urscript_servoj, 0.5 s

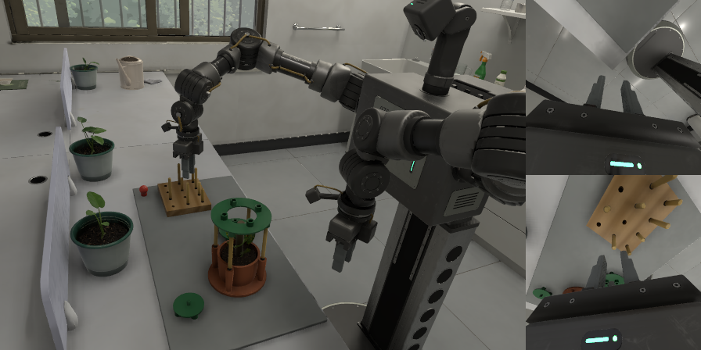R joints 109 40 -127 86 -67 17 -6, 572 -386 161, 0 1 -100, -63 -77 0, 26. L joints 123 30 -114 135 -65 16 133, 391 200 247, 0 0 -100, -87 -50 0, 30. Torso joints 703. Base. Camera 814 666 773, -38 -78 -49, -92 39 8
servoj([1.9079, 0.6906, -2.2127, 1.4975, -1.1642, 0.2933, -0.1007]) # right
rq_move(195) # right
servoj([2.1481, 0.5197, -1.9846, 2.3647, -1.1414, 0.2732, 2.3251]) # left
rq_move(186) # left
set_torso([0.703])
set_base([0.000, 0.000, 0.0000])

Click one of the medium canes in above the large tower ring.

servoj([1.8685, 0.6933, -2.2143, 1.4726, -1.1381, 0.2686, -0.1190]) # right
servoj([2.1475, 0.5187, -1.9848, 2.3644, -1.1415, 0.2729, 2.3255]) # left
set_base([0.000, 0.000, -0.0001])
